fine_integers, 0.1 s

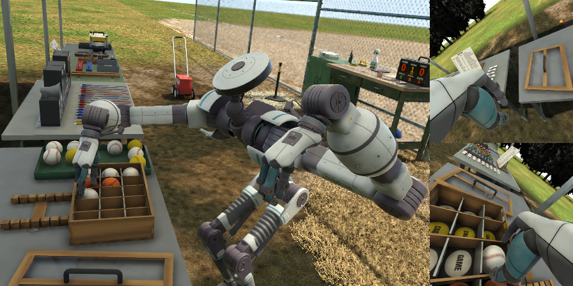R 771 -68 100, 0 1 -100, 71 70 1, 45, tips 21 13 153, 21 102 155, 9 56 78. L 535 594 339, 0 1 -100, -99 -13 0, 15, tips 21 -40 154, 34 -75 155, 9 -75 155. Base. Camera 1147 1117 756, -58 -73 -36, -80 59 10
77078,-6815,9968,-12171,-28951,-95,4487,2098,1346,15330,2104,10177,15452,888,5569,7820,53468,59415,33947,-23626,20643,150,1455,2128,-4025,15357,3370,-7499,15489,916,-7542,15475,0,0,0

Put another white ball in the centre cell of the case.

77133,-8021,12868,-12423,-28845,-95,4930,2098,946,15330,2104,10577,15452,888,5369,8720,53442,59436,33956,-23624,20643,143,1480,2115,-4030,15359,3366,-7491,15488,913,-7483,15468,11,-3,0
